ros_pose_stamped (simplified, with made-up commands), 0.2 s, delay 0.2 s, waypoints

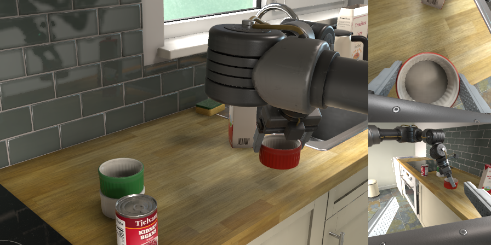R 455 -95 255, 2 100 -7, 97 0 26, 110. L 615 325 93, 51 -5 -86, -11 -99 0, 89. Camera -231 764 508, 90 -24 -36, -26 -97 0
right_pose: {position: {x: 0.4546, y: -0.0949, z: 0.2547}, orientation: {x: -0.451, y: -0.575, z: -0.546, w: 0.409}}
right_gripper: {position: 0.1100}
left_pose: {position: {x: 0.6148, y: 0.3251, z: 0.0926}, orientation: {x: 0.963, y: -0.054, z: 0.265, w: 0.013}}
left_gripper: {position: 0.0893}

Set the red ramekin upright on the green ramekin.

right_pose: {position: {x: 0.4535, y: -0.0943, z: 0.2553}, orientation: {x: -0.451, y: -0.576, z: -0.546, w: 0.408}}
left_pose: {position: {x: 0.6130, y: 0.3689, z: 0.1127}, orientation: {x: 0.964, y: -0.017, z: 0.266, w: 0.003}}
left_gripper: {position: 0.0795}
